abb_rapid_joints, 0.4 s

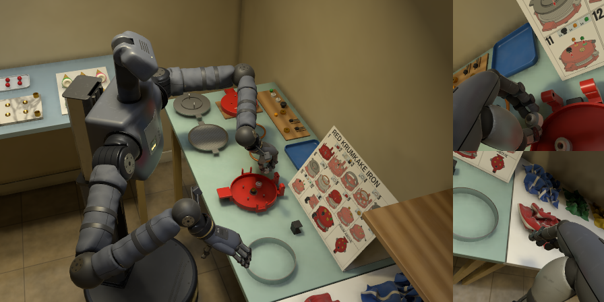R joints 13 73 14 120 77 -87 16, 450 -400 214, 0 0 -100, 99 17 0, 96, tips 15 -12 123, 21 106 124, 4 106 125, -13 107 122, -28 104 102. L joints 91 27 -100 110 58 -103 127, 517 124 82, 0 0 -100, -70 -72 0, 15, tips 15 -31 124, 24 -60 125, 6 -61 125, -10 -42 56, -22 -42 51. Torso joints 689. Base. Camera 559 -1180 1295, -11 74 -66, 98 18 4
T_ROB_R: MoveAbsJ [13.4,72.7,14.2,119.6,76.6,-87.0,16.1], vmax, fine, tool0;
T_ROB_R: g_MoveTo 96.0;
T_ROB_R: Set_thumb [15.0,-12.1,123.0];
T_ROB_R: Set_index [21.1,105.7,124.2];
T_ROB_R: Set_middle [4.0,106.4,125.3];
T_ROB_R: Set_ring [-12.5,106.7,121.6];
T_ROB_R: Set_little [-28.2,104.4,102.2];
T_ROB_L: MoveAbsJ [90.7,27.5,-100.3,109.5,58.2,-103.5,126.8], vmax, fine, tool0;
T_ROB_L: g_MoveTo 15.0;
T_ROB_L: Set_thumb [14.7,-30.6,124.2];
T_ROB_L: Set_index [23.7,-60.4,125.4];
T_ROB_L: Set_middle [5.7,-61.0,125.2];
T_ROB_L: Set_ring [-9.8,-42.3,56.3];
T_ROB_L: Set_little [-21.8,-41.6,51.2];
Set_torso [689.5];
Set_base [0.0,0.0,0.0];

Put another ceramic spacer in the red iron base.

T_ROB_R: MoveAbsJ [14.2,73.0,13.5,119.6,76.9,-87.1,16.4], vmax, fine, tool0;
T_ROB_R: Set_thumb [14.9,-12.0,123.1];
T_ROB_R: Set_index [21.1,105.6,124.3];
T_ROB_R: Set_ring [-12.6,106.7,121.6];
T_ROB_R: Set_little [-28.2,104.3,102.2];
T_ROB_L: MoveAbsJ [94.6,12.5,-105.9,98.6,64.9,-99.5,132.2], vmax, fine, tool0;
T_ROB_L: g_MoveTo 0.4;
T_ROB_L: Set_thumb [17.6,-50.9,117.3];
T_ROB_L: Set_index [21.8,-49.6,121.9];
T_ROB_L: Set_middle [5.3,-51.3,121.1];
T_ROB_L: Set_ring [-9.9,-42.1,56.4];
T_ROB_L: Set_little [-21.3,-41.1,51.6];
Set_torso [686.8];
